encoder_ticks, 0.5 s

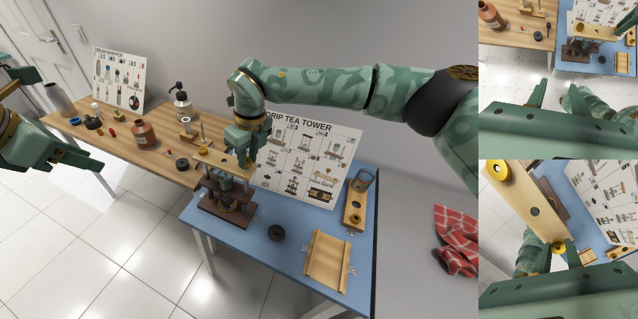R joints 98 17 -98 84 -117 100 -2, 495 -52 280, 0 0 -100, 60 -80 0, 26. L joints 101 78 -84 130 -112 83 -8, 412 263 388, 38 -32 -87, -62 -78 1, 42. Torso joints 404. Base. Head -4 45. Camera 125 -5 663, 70 -5 -71, -7 -100 0
3160,2238,932,3000,720,3187,2031,26,3198,2930,1097,3532,779,2993,1961,42,404,0,0,2048,2004,2566

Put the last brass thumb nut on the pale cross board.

3154,2239,930,3004,717,3181,2036,0,3198,2930,1097,3532,779,2993,1961,42,404,0,0,2048,2006,2566
